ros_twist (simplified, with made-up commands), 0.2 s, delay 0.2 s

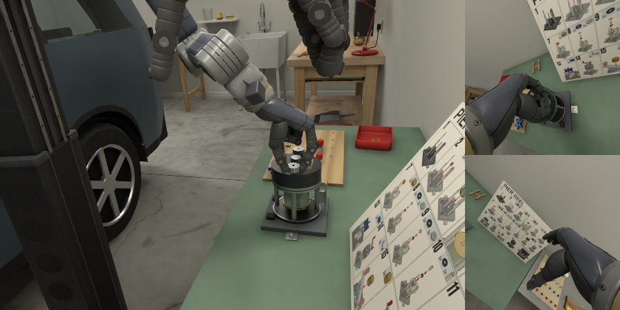R 369 -393 1248, 0 0 -100, 100 0 0, 96, tips 15 -12 123, 21 106 124, 4 106 125, -13 107 122, -28 104 102. L 431 -61 996, 0 0 -100, -96 -27 0, 16, tips 16 -31 124, 24 -61 126, 6 -63 125, -10 -43 56, -22 -42 51. Base. Camera 387 -644 1288, -11 90 -42, 99 8 -8

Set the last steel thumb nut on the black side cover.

right_twist: {linear: {x: -0.002, y: 0.002, z: 0.001}, angular: {x: 0.00, y: 0.00, z: 0.00}}
right_gripper: {position: 0.096}
right_thumb: {thumb_x: 0.000, thumb_y: 0.000, thumb_z: 0.000}
right_index: {index_x: 0.000, index_y: 0.000, index_z: 0.000}
right_middle: {middle_x: 0.000, middle_y: 0.000, middle_z: 0.000}
right_ring: {ring_x: 0.000, ring_y: 0.000, ring_z: 0.000}
right_little: {little_x: 0.000, little_y: 0.000, little_z: 0.000}
left_twist: {linear: {x: -0.006, y: 0.000, z: 0.003}, angular: {x: 0.03, y: 0.00, z: -1.97}}
left_gripper: {position: 0.001}
left_thumb: {thumb_x: 0.000, thumb_y: 0.000, thumb_z: 0.000}
left_index: {index_x: 0.000, index_y: 0.000, index_z: 0.000}
left_middle: {middle_x: 0.000, middle_y: 0.000, middle_z: 0.000}
left_ring: {ring_x: 0.000, ring_y: 0.000, ring_z: 0.000}
left_little: {little_x: 0.000, little_y: 0.000, little_z: 0.000}
cmd_vel: {linear: {x: 0.000, y: 0.000}, angular: {z: 0.00}}
